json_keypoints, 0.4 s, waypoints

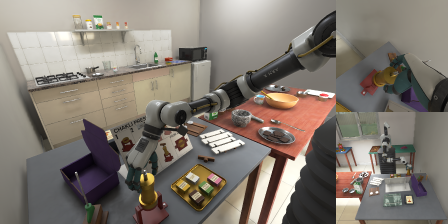R 439 -431 183, 0 -1 -100, 94 34 -1, 62, tips 15 8 124, 24 85 125, 6 86 125, -10 40 66, -21 39 59. Base. Camera 571 -54 594, -47 -78 -41, -84 53 -5
{"arm": {"points": [438.8, -429.6, 303.3, 399.9, -444.9, 183.5, 477.1, -416.7, 183.1], "thumb": [14.6, 8.3, 124.2], "index": [24.2, 85.3, 125.5], "middle": [5.9, 85.7, 125.0], "ring": [-10.0, 39.9, 65.8], "little": [-21.1, 39.2, 59.4]}, "base": [0.0, 0.0, 0.000]}

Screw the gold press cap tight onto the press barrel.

{"arm": {"points": [439.5, -430.7, 303.3, 420.6, -468.1, 183.5, 458.8, -395.2, 183.0], "thumb": [14.6, 7.8, 124.3], "index": [24.2, 85.5, 125.5], "middle": [5.9, 85.6, 124.9], "ring": [-10.0, 39.9, 65.4], "little": [-21.5, 39.3, 58.9]}, "base": [0.0, 0.1, 0.000]}
